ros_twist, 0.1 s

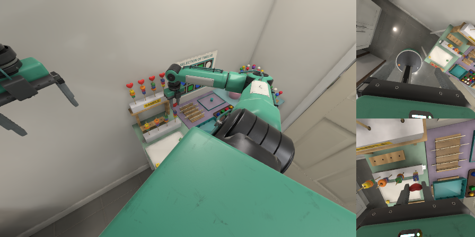R 478 -540 214, 0 0 -100, -36 -93 0, 33. L 498 -58 526, 0 0 -100, 0 -100 0, 110. Camera 102 -66 774, 39 -53 -75, -80 -59 0

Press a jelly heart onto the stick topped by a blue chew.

right_twist: {linear: {x: -0.001, y: -0.001, z: 0.000}, angular: {x: 0.00, y: 0.00, z: 0.00}}
right_gripper: {position: 0.028}
left_twist: {linear: {x: 0.000, y: -0.001, z: 0.000}, angular: {x: 0.00, y: 0.00, z: 0.00}}
left_gripper: {position: 0.110}
